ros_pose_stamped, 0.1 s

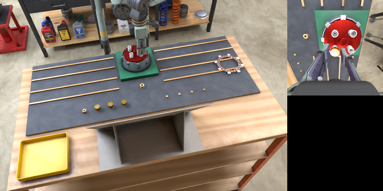R 558 29 140, 0 0 -100, -100 0 0, 30. Base. Camera 1438 -110 926, -60 10 -79, 20 98 -3
pose: {position: {x: 0.5580, y: 0.0285, z: 0.1395}, orientation: {x: -0.707, y: 0.707, z: 0.001, w: 0.000}}
gripper: {position: 0.0299}
base: {forward: 0.0000, left: 0.0000, turn_left: 0.000}

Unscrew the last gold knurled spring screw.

pose: {position: {x: 0.5580, y: 0.0284, z: 0.1394}, orientation: {x: -0.529, y: 0.848, z: 0.001, w: 0.000}}
base: {forward: -0.0001, left: 0.0000, turn_left: 0.000}
